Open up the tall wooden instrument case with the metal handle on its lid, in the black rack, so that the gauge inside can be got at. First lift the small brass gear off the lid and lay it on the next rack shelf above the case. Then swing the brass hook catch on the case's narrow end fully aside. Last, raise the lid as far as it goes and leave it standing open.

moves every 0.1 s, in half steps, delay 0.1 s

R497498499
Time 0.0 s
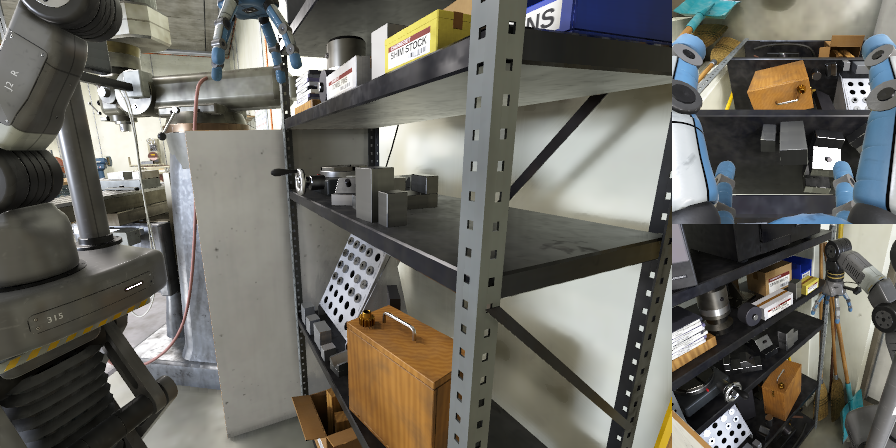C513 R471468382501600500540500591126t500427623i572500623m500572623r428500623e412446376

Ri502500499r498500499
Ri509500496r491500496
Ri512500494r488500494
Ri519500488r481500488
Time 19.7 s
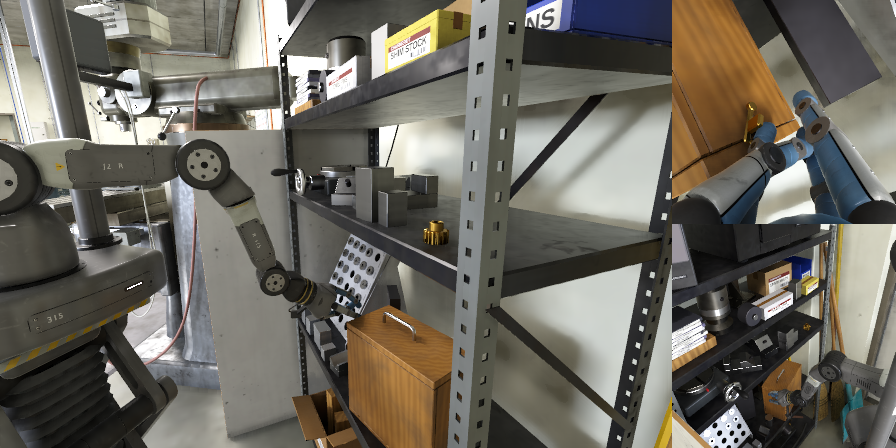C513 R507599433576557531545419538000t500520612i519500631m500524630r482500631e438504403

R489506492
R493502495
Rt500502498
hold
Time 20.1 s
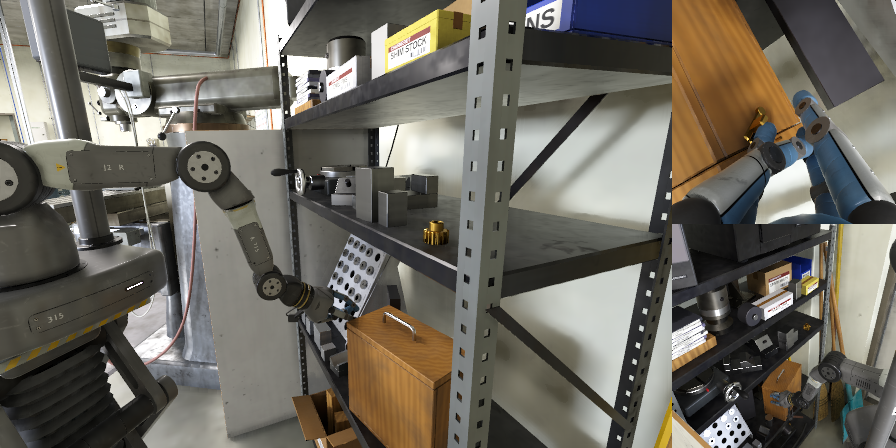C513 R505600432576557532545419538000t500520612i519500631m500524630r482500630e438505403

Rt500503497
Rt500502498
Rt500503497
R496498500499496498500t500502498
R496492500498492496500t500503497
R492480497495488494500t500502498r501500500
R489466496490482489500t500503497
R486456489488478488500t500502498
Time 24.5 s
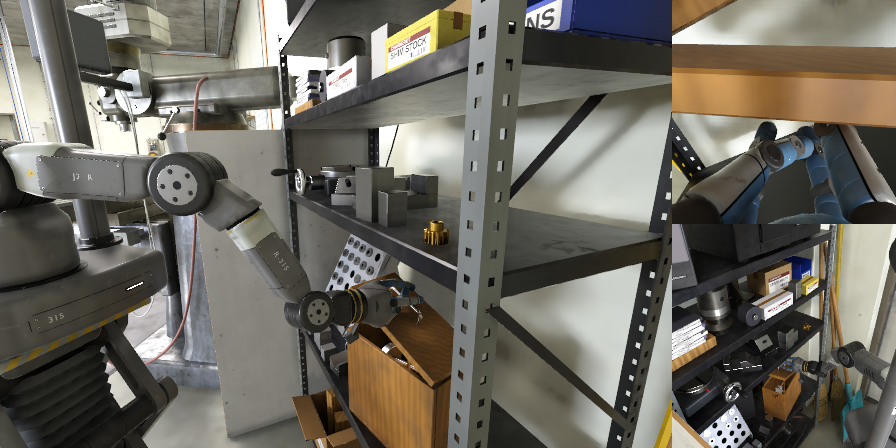C513 R536573400584519551498408538000t500520612i524500631m500524630r482500631e445508370

R516464470531502518500
R516470470531502518500t500502498i491500498
R518472469530504516500i490500498
R516476470527504514500i489500498
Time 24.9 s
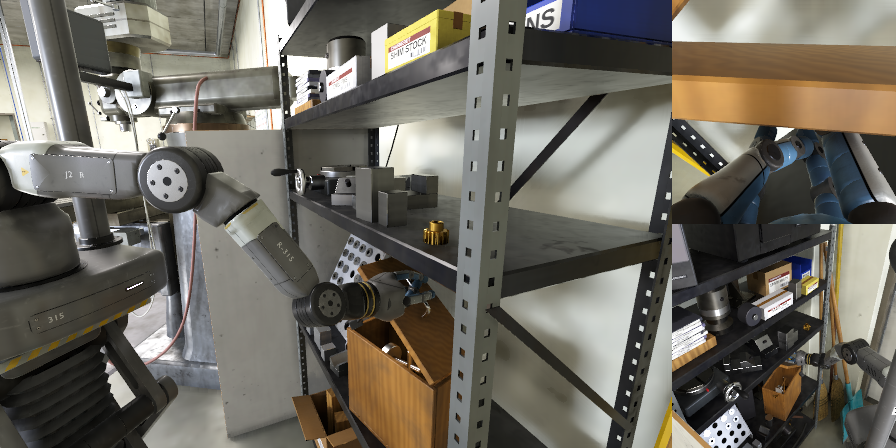C513 R540567394582518554511402517000t500520612i523500631m500524630r482500631e445508366

R514480473522504513500
R511484477519502511500i488500497
R508488480515502508500i486500496
R506492486509502505500i487500496
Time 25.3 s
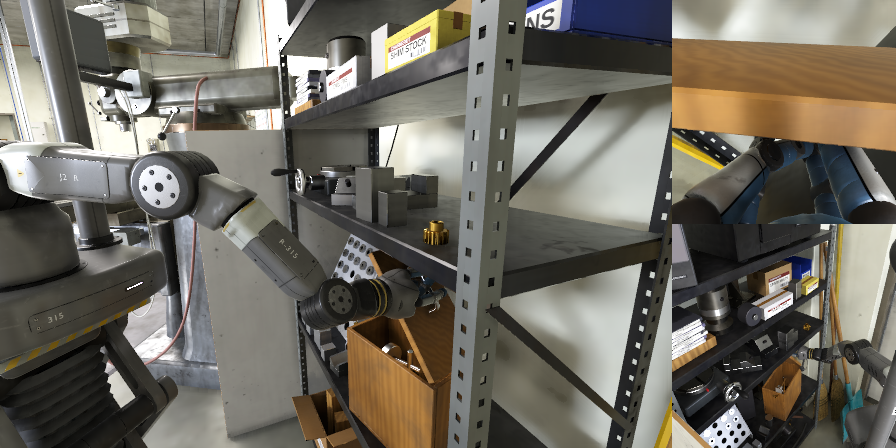C513 R543563389581517556519402501000t500520612i520500631m500524630r482500631e444510363

R504496489506502504500i488500496
Rt500503498i489500497
Rt500502498
Rt500503498i488500497
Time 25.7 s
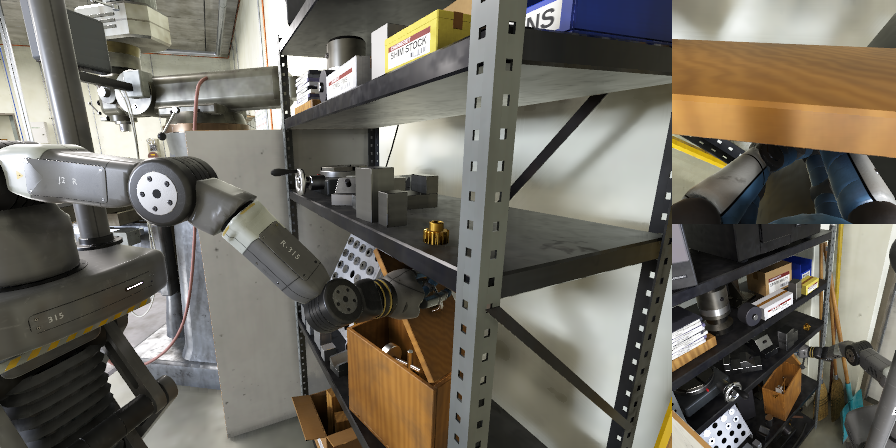C513 R544562388581516556522402497000t500520612i519500631m500524630r482500631e444511363

Rt500502498i487500496
R497498495
R496498496
R493498495i486500496
R484498490
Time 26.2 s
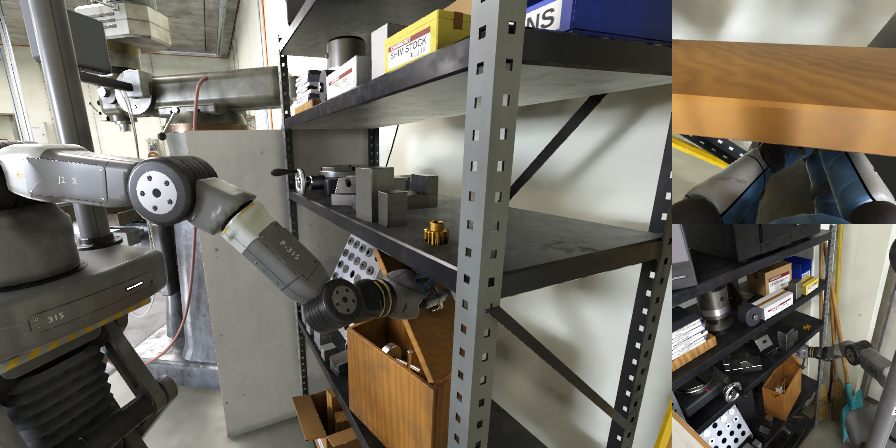C513 R544563388581516556522402497000t500520612i518500631m500524630r482500631e444510363

R471498483
R456496470500500500500
R443496461498498501500i489500496
R431500456i504500501
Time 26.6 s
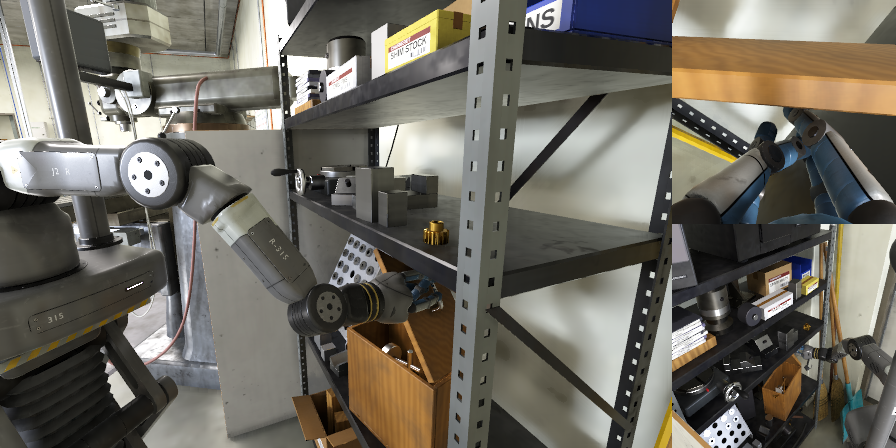C513 R536562382581517556522402497000t500520612i506500627m500524630r482500631e444502359

R421502454i508500503
R415502455500500500500i511500503
R412504459i508500502
R416506470i502500500
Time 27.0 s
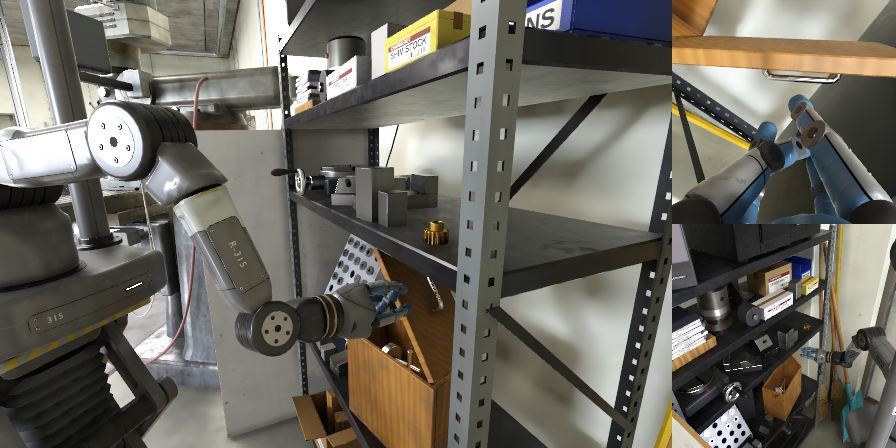C513 R519563373581517555522403497000t500520612i514500630m500524630r482500631e441493351

R425508479501500497500i499500499m500497499
R445506487i504500501
R465504493i506500501
R483502497
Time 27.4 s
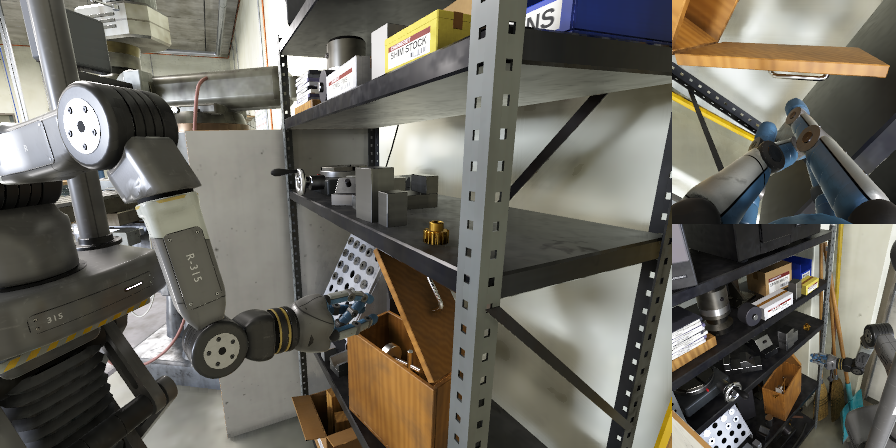C513 R507564369582516555521402497000t500521612i513500630m500524630r482500631e439491347

R491500500
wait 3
Rt500502498
R497498499
R497500499
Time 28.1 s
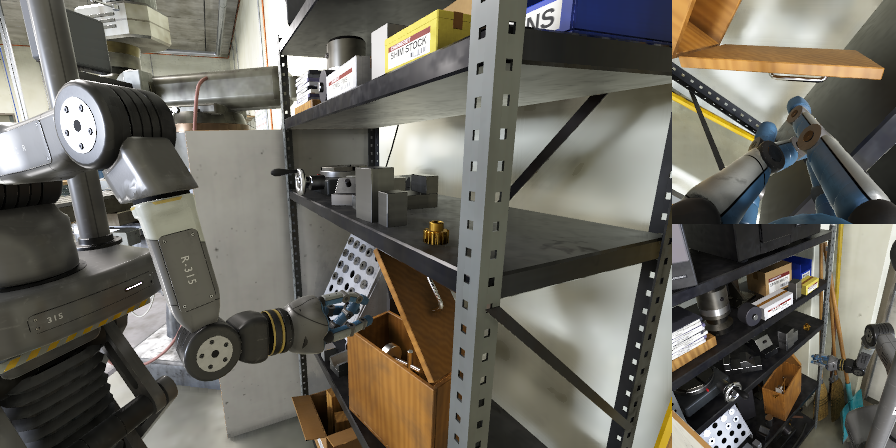C513 R506565370582516556521402497000t500521612i513500630m500524630r482500631e439491346

hold
Rm500496500
hold
hold
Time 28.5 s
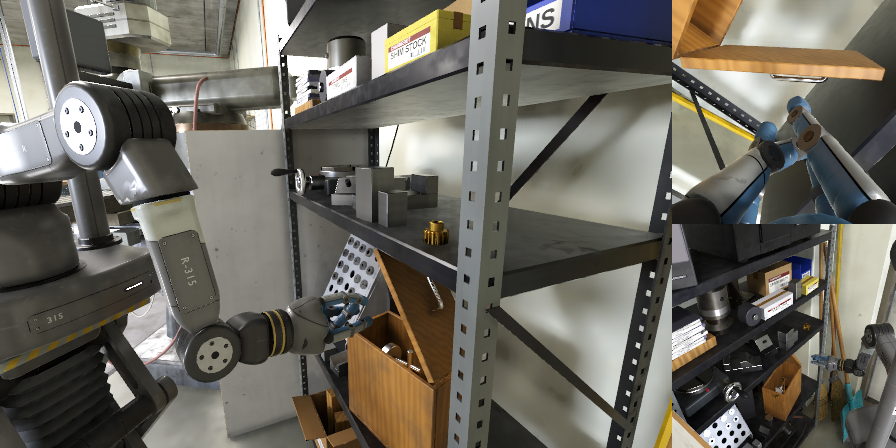C513 R506565370582516556521402497000t500521612i513500630m500524630r482500631e439491346

Rm500496499
hold
hold
hold
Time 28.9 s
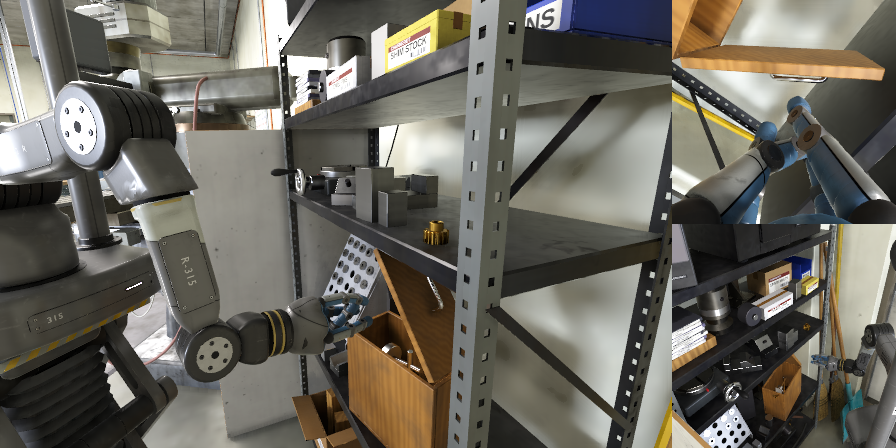C513 R506565370582516556521402497000t500520612i513500630m500524630r482500631e439491346

hold
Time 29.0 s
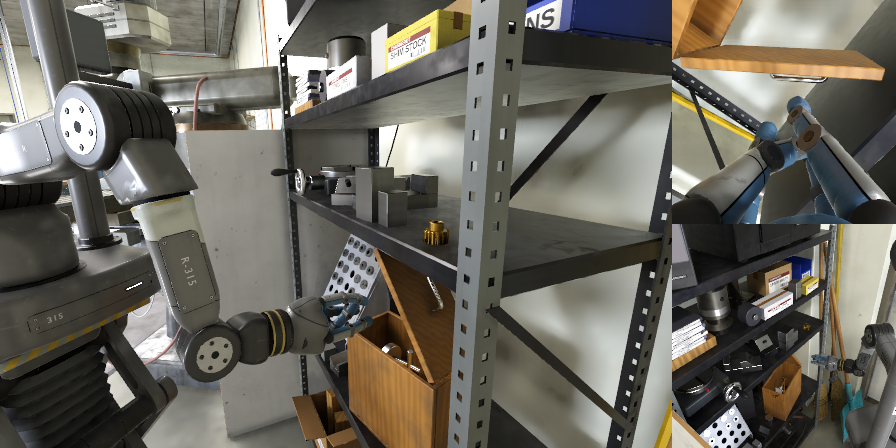C513 R506565370582516556521402497000t500520612i513500630m500524630r482500631e439491346

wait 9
Rm500497499
Rt500501499
Rt500502498
hold
hold
hold
Rt500501499
Rt500502498
Rt500501499
Rt500502498
Rt500501499
Rt500502498
Rt500502499
Rt500502498
hold
hold
Rt500501499m500496500
Rt500502498
Rt500502499
Rt500502498
Rm500496499
Rt500502498
hold
hold
hold
hold
hold
hold
Rt500501499
Rt500502498m500497499
Rt500501499
Rt500502498
Rt500501499
Rt500502498
Rt500501499
Rt500502498
Rt500501499
Rt500502498
Rt500501499
Rt500502498
Rt500501499
Rt500502498
Rt500501499
Rt500502498
Rt500501499
Rt500502498
Rt500501499
Rt500502498
Rt500501499m500496500
Rt500502498
Rt500502499
Rt500502498m500496499
Rt500502498
hold
hold
hold
Rt500501499
Rt500502498
Rt500501499m500497499
Rt500502498
Rt500501499
Rt500502498
Rt500501499
Rt500502498
Rt500501499i499500499
Rt500502498
Rt500501499i505500501
Rt500502499
Rt500501499
Rt500502498i506500501
hold
hold
Rt500501499
Rt500502499
Rt500501499
hold
hold
hold
Rt500502498m500496500
Rt500501499
Rt500502498
Rt500502499m500496499
Rt500502498
hold
hold
hold
Rt500501499
Rt500502499
Rt500501499
Rt500502498
hold
hold
Rt500501499
Rm500497499
hold
hold
hold
hold
hold
Rt500502498
Rt500501499
Rt500502498
Rt500501499
Rt500502499
Rt500501499
hold
hold
Rt500502498m500496500
Rt500501499
Rt500502499
Rt500501499m500496499
Rt500502498
hold
hold
Rt500501499
hold
hold
Rt500502498
Rt500501499
Rt500502498
Rt500501499
hold
Rm500497499
hold
hold
hold
hold
Rt500502498
Rt500501499
Rt500502499
Rt500501499
hold
hold
Rt500502498
Rt500501499
Rt500502499m500496500
done
